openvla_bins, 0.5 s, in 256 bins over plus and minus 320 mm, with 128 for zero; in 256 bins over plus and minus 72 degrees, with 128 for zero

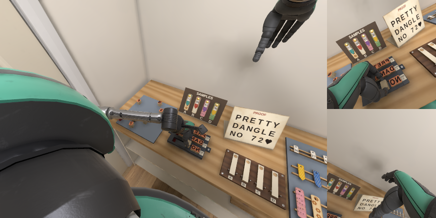R 285 -173 369, 3 67 74, 60 -60 52, 96, tips 15 -12 123, 21 106 124, 4 106 125, -13 107 122, -28 104 102. L 116 146 576, 15 84 52, -51 52 -68, 11, tips 15 -27 124, 15 -60 126, 7 -44 63, -10 -42 56, -22 -41 51. Base. Head 37 46. Camera 1390, -3 -67 -74

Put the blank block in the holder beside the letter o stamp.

128 128 128 128 128 128 255 128 128 128 128 128 128 128 128 128 128 128 128 128 128 128 129 129 129 128 128 128 0 128 128 128 128 128 128 128 128 128 128 128 128 128 128 128 128 128 128 128 128
